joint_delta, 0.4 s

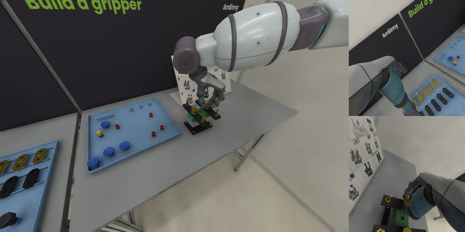R joints 151 47 -118 119 90 -112 159, 623 -283 125, 1 -4 -100, -6 -100 4, 18, tips 19 39 153, 33 77 154, 9 77 154. L joints 45 81 36 116 88 -104 21, 505 548 356, 0 0 -100, -100 0 0, 119, tips 21 14 152, 30 -130 154, 6 -130 154. Torso joints 365. Base. Head -15 42. Camera 238 -21 442, 72 -19 -67, -26 -97 0

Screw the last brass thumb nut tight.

R508502494503495506477486t501505499i500498500m500498499 L501501500500501501501500 B500500500 E501500
